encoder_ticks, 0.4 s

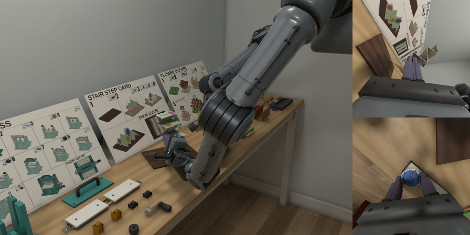R joints 60 -5 -105 59 -64 -20 -86, 403 63 837, 1 0 -100, 86 -50 0, 48. L joints 24 41 -85 71 49 21 -46, 526 195 932, 82 -57 2, -19 -23 95, 0. Torso joints 657. Base. Camera -124 979 1396, 57 -74 -35, -80 -60 -3
2730,1988,854,2725,1321,1821,1072,48,2325,2519,1076,2852,2605,2291,1521,0,657,0,0,2048

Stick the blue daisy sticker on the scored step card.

2749,2012,873,2779,1292,1812,1109,48,2325,2517,1076,2852,2605,2291,1520,0,657,0,0,2048
